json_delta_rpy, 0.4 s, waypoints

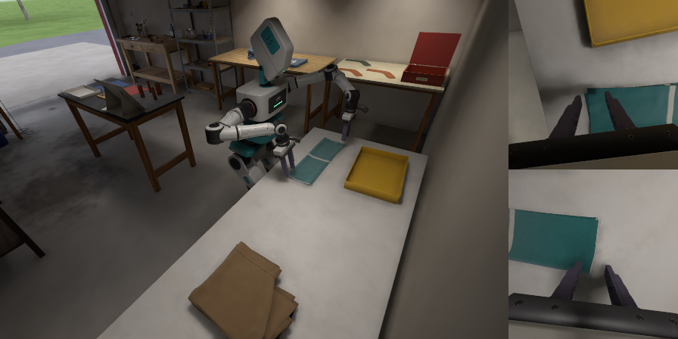R 400 -297 64, 19 11 -98, -2 -99 -12, 50. L 533 163 76, 0 0 -100, 3 -100 0, 50. Base. Camera 883 -1229 872, -49 63 -61, 81 58 -5

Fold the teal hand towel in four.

{"right": {"position": {"x": -4.4, "y": 7.8, "z": 0.3}, "rotation": {"roll": 0.6, "pitch": -0.7, "yaw": 0.5}}, "left": {"position": {"x": -20.6, "y": -61.3, "z": 8.4}, "rotation": {"roll": 2.1, "pitch": 0.7, "yaw": 13.0}}}
